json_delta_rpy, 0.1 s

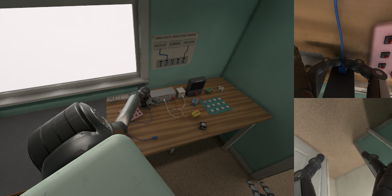R 466 -224 899, 35 -8 -93, 74 64 22, 85, tips 0 -52 145, 23 102 129, 0 50 147, -23 102 129. L 539 594 789, 21 20 -96, -91 41 -11, 4, tips 0 10 128, 23 -99 133, 0 -11 131, -23 -98 133. Base. Head 50 44. Camera 106 64 1554, 46 55 -70, 77 -64 0

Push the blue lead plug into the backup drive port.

{"left": {"position": {"x": 1.2, "y": 2.2, "z": 0.3}, "grip": 0.04}}
